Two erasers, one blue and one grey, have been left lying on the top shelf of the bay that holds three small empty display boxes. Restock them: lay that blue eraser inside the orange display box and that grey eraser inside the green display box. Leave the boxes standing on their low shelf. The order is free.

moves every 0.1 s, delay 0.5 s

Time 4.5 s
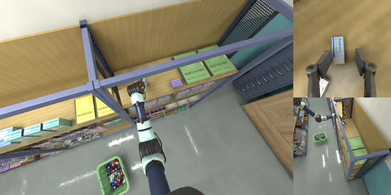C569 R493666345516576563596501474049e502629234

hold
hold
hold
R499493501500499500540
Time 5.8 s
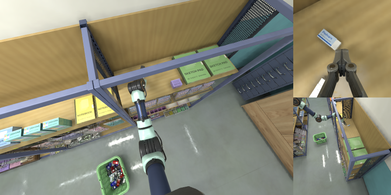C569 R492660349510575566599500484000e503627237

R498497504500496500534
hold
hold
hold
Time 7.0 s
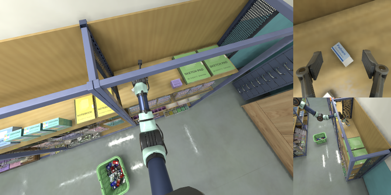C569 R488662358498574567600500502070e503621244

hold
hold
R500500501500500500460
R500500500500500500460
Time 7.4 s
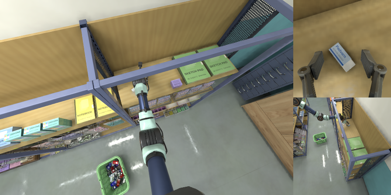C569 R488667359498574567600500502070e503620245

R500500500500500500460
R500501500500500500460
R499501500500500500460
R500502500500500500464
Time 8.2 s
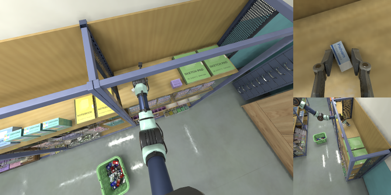C569 R488667360498574567600500502029e503620245

R500497497
R500492494
R500486489
R500485482
R500488471500501500500
R500492462
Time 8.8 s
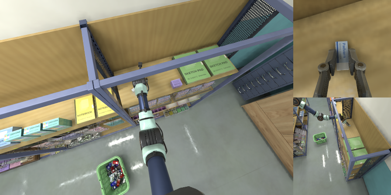C569 R488667360498574567600500502023e503621245

R500497454
R500499451500501500500
R499501448
R499500447499501499500
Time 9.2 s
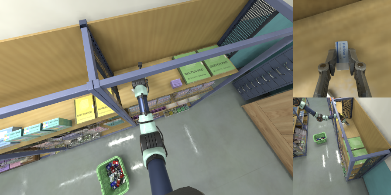C569 R488661353498574568600500502023e504626237

R499500447
R497500447
R496502449500499500500
R494504448
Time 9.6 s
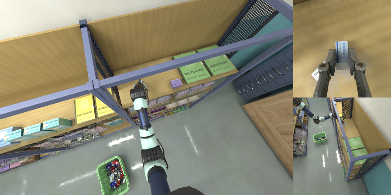C569 R487659333499573568600501501023e506636219

R491510451499498500500
R487516456499497500500
R484526463500496500500
R481534470500495500500
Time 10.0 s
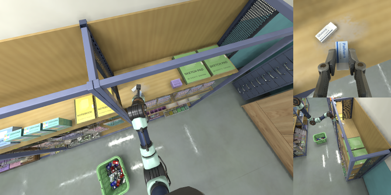C569 R486659310500574568600500500023e510641199

R479540475499494501500
R479542480499494501500
R477545482500493501500
R476545483500492501500
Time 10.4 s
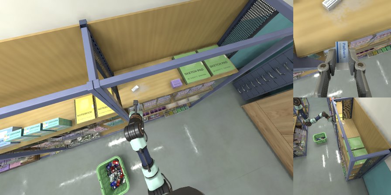C569 R482664290498574567600500504023e516642183

R477541485501492501500
R478537487502492501500
R480532490502492501500
R482526493502493502500
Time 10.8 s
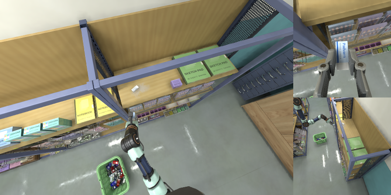C569 R473682280493574567599500512023e521641178

R485520495503494502500
R489515496503495501500
R494508498
R497503499
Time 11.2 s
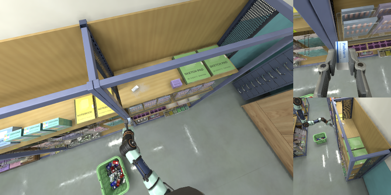C569 R463699274485572567597500523023e521641179

hold
hold
hold
B500496500
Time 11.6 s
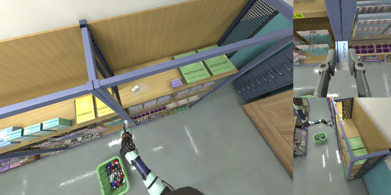C569 R457707272478569569595500530023e521641181

B501489500
R501500501500499500500 B501481500
B502474500
R501500500 B502466500
B502459500
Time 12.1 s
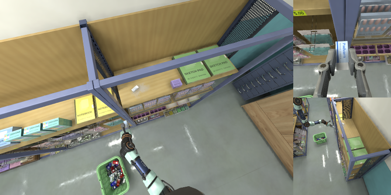C569 R457707272478569569595500530023e520641181

B503453500
B503449500
B503444500
B504438501
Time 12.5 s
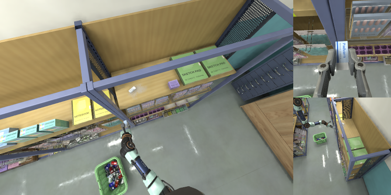C569 R456707272477569568595500531023e520641181

B504435501
B504433500
B504429500
B504428500
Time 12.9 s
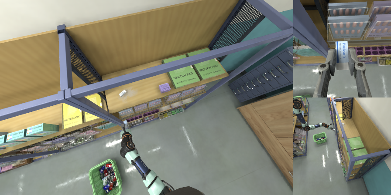C569 R456707272477569568595500531023e524641182

B504428500
B504430500
B505431500
B504433500
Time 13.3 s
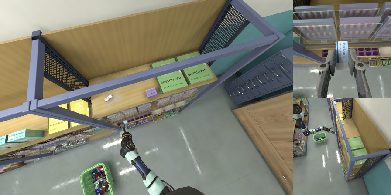C569 R457707272477569568595500531023e524641182

B504436500
B504439501
B504444501
B503451500
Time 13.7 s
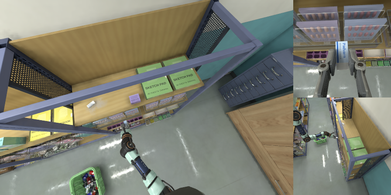C569 R457707272477569568595500531023e520641181

B502457500
B502463500
B502470500
B501477500
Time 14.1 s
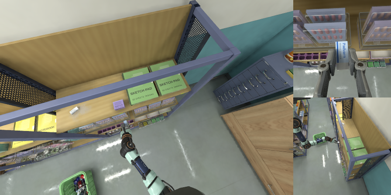C569 R457707272477569568595500531023e520641181

B501485500
B500492500
hold
hold
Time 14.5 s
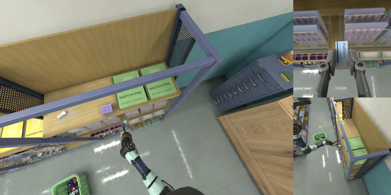C569 R457707272477569568595500531023e522641181

hold
hold
hold
R500502500
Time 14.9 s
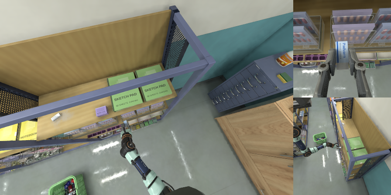C569 R457707272477569568595500531023e520641181

R500505500e500505500
R500509500e500510500
R500512500e501514499
R500515500e500516500
R500518500e500519500
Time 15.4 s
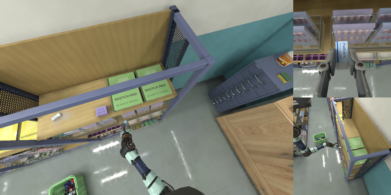C569 R457708272477569568595500531023e520641181

R500521500e500521500
R500524500e499522501
R500527500e499521501
R500524500e499521501
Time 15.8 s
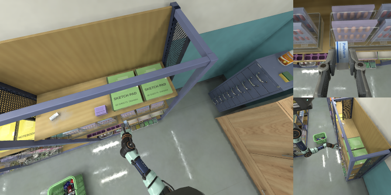C569 R457708272477569568595500531023e520641181

R500521500e500521500
R500520500e500521500
R500520500e500521500
R500520500e500521500
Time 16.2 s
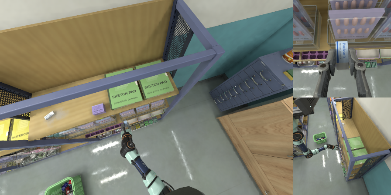C569 R457709272477569568595500531023e520642181

R500521500e500521500
R500522500e500521500
R500521500e500521500
R500521500e500521500
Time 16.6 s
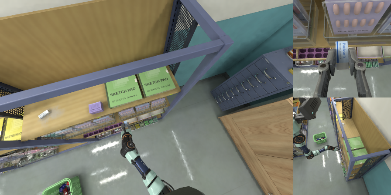C569 R457709272477569568595500531023e520642181

R500521500e500521500
R500520500e500521500
R500520500e500521500
R500521500e500521500
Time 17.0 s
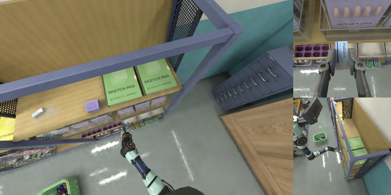C569 R457709272477569568595500531023e520642181

R500520500e500521500
R500521500e500521500
R500521500e500520500
R500520500e500520500
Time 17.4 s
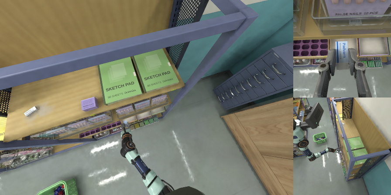C569 R457709272477569568595500531023e520642181

R500519500e500520500
R500521500e500520500
R500521500e500521500
R500520500e500521500
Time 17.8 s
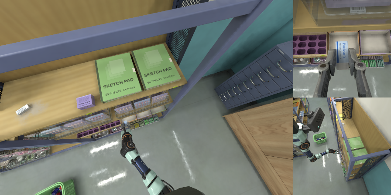C569 R457709272477569568595500531023e520642181

R500519499e501521499
R500520500e501521500
R500522500e500520500
R500522500e500520500
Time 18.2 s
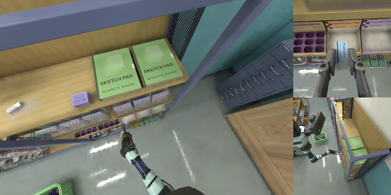C569 R457709272477569568595500531023e520640181

R500520500e500521500
R500519500e500521500
R500520500e500521500
R500521500e500521500
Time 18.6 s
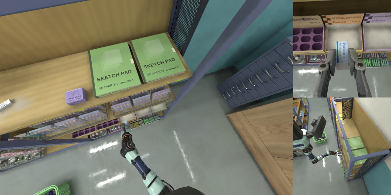C569 R457709272477569568595500531023e520640181

R500522500e500521500
R500521500e500521500
R500519500e500521499
R500517500e501521499
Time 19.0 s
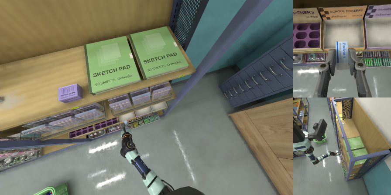C569 R457709272477569568595500531023e520640181

R500514500e501520499
R500511500e501514499
R500507500e500508500
R500504500
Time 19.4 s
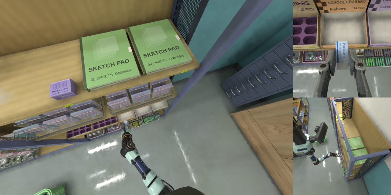C569 R457709272477569568595500531023e520642181

hold
hold
hold
R498506507498501499500
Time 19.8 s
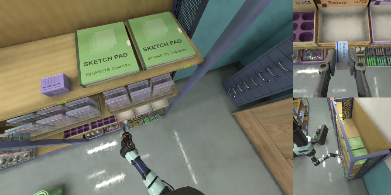C569 R457707272477569568595500531023e521641181

R495513514497501499500
R491516523497501499500
R490518528496501499500
R489514532497501499500
R490510533
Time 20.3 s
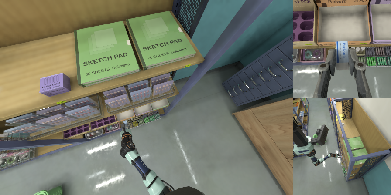C569 R457707272477569568595500531023e520641181

R493511528
R495513522500499500500
R497515514500498500500
R499517508
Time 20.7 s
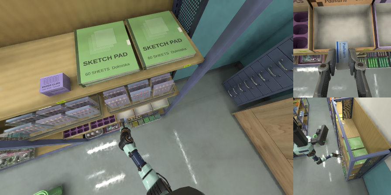C569 R453715283480573565596500530023e509642193

R501516505
R500512503
R499508502
R499506500499499500521
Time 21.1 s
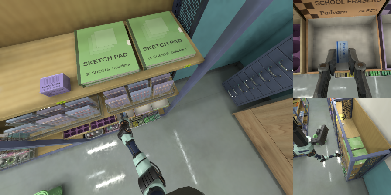C569 R450720294480573565595500530023e501640204

R500503500
R500501500500500500500
hold
hold
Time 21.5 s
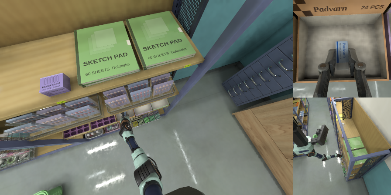C569 R450726297479573565595500531023e498638210

hold
hold
hold
R501498499
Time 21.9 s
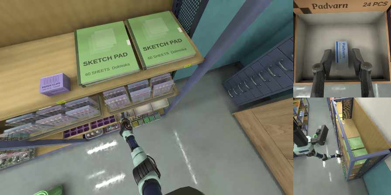C569 R450727297479574564595500531044e497638210

R501496499
R501493498
R500489497
R501484493501501500500
R502479488501502500500
R506481477500502500500
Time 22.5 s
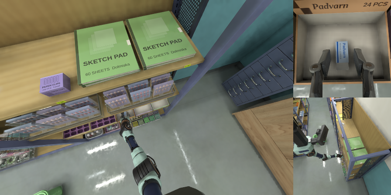C569 R450727297479574564595500531044e498638210

R509485467
R509486461
R505484461499499499500
R492478467499498499500
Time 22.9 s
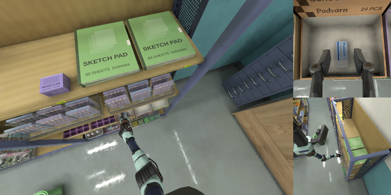C569 R450721294479573565595500531044e503640202

R479471472498497499536
R469465476498496499500
R464461479498495500500
R461459481498494500500
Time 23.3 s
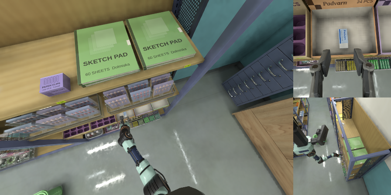C569 R453714281480574565596500529044e511642191

R461458483499494499500
R461457485499495500500
R462456485499495500500
R462455486499495500500
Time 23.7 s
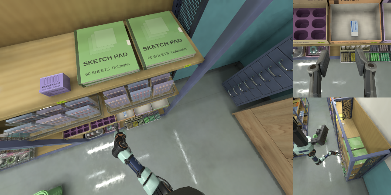C569 R444700267478576562594499534060e516642186

R463455486500496500500
R462454487500496500500
R463454487500495500500
R464452487500495500500
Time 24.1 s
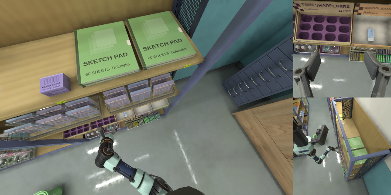C569 R429684261474577559591499541080e511642189

R465452487499496500500
R465453488499496501500
R466452488500495501500
R468450487500495500500
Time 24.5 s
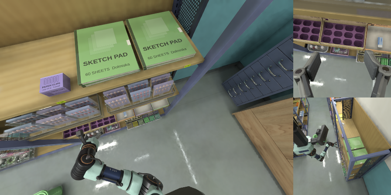C569 R412662254470577557588499548080e495640195

R469450487500495500500
R469450489500496500500
R471450489500496500500
R473449489500495501500
